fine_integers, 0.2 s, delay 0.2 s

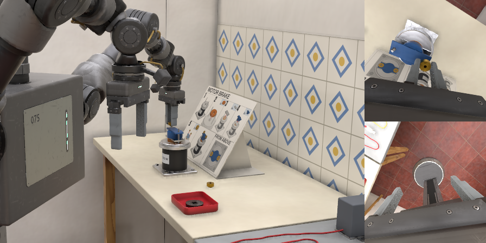R 342 -42 336, 0 0 -100, -6 -100 0, 110. L 149 856 175, 0 0 -100, -76 65 0, 23. Camera 785 -1153 621, -28 94 -21, 96 29 1
34189,-4247,33561,-31392,927,-17,11000,14913,85559,17484,-13179,28506,-65,2332

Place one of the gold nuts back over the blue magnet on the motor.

34161,-4252,33571,-31392,930,-21,11000,14901,85625,16889,-13799,28218,-69,1127
